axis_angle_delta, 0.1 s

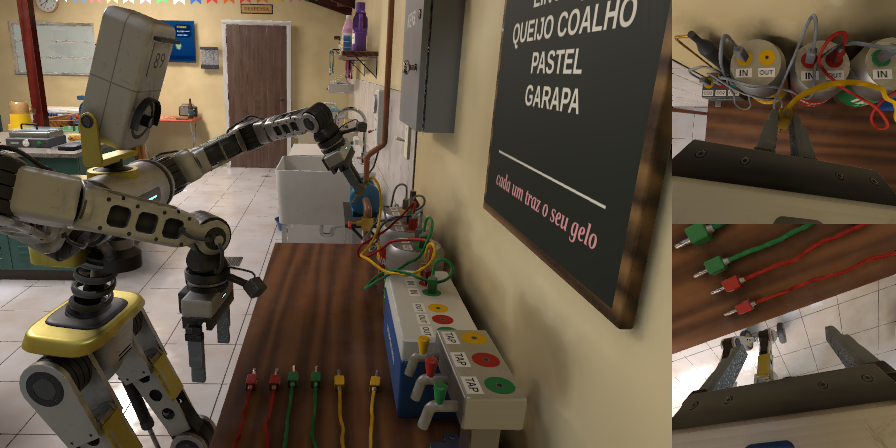R 344 -290 102, 0 0 -100, 0 -100 0, 110. L 541 304 264, 52 13 -84, -7 -98 -19, 17. Base. Camera 619 -1019 553, -10 95 -28, 99 11 2

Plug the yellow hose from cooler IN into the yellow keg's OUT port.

right position: 0.0 0.0 0.0
left position: 3.8 2.2 0.5; rotation: -0.29 -0.82 0.49 9.2; gripper: 0.0
base: 0.0 0.0 0.0
